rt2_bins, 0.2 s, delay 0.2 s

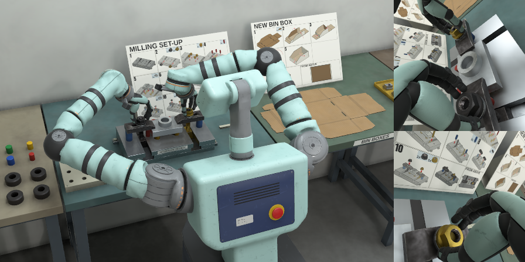R 541 0 132, 0 0 -100, 65 -76 0, 36, tips 13 15 104, 20 63 105, 5 64 106. L 542 176 131, -1 1 -100, -34 94 1, 37, tips 13 -14 105, 20 -63 105, 5 -64 106. Base. Camera -824 523 1135, 74 -30 -60, -35 -94 4

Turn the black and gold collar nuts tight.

0 128 128 128 128 128 211 142 128 128 128 128 128 128 128 128 128 129 128 128 128 128 210 139 128 128 128 128 128 128 128 128 128 128 128 128
